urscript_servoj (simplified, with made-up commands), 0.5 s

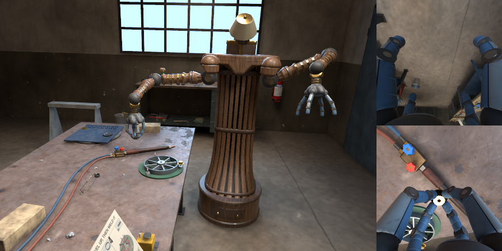R joints 91 86 -100 91 86 -80 -123, 526 -718 892, 0 0 -100, -57 82 0, 24, tips 0 -21 178, 23 -1 179, 1 22 179, -23 1 179. L joints 95 117 -84 127 102 -64 -3, 551 479 1163, 32 4 -95, -75 62 -23, 195, tips 0 110 179, 110 0 179, 0 -110 179, -110 0 179. Torso joints 312. Base. Camera 2243 -30 1571, -94 -16 -31, -18 98 3
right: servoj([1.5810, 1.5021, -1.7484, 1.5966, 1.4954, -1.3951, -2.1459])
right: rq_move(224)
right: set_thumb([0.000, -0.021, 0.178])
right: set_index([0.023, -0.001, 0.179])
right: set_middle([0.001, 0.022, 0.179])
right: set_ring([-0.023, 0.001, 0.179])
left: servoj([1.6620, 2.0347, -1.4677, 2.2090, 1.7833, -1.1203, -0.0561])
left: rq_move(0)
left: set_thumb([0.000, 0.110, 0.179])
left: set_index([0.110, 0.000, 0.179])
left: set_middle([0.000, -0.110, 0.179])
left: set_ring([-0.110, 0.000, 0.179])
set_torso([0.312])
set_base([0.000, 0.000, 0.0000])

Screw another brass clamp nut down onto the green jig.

right: servoj([1.4836, 1.5047, -1.7667, 1.7049, 1.4806, -1.3808, -2.4356])
right: rq_move(243)
right: set_thumb([0.000, -0.001, 0.166])
right: set_index([-0.009, 0.000, 0.159])
right: set_middle([0.000, -0.008, 0.159])
right: set_ring([0.009, 0.000, 0.159])
left: servoj([1.6646, 2.0368, -1.4613, 2.2073, 1.7896, -1.1236, -0.0596])
set_torso([0.309])
set_base([0.000, 0.000, 0.0001])
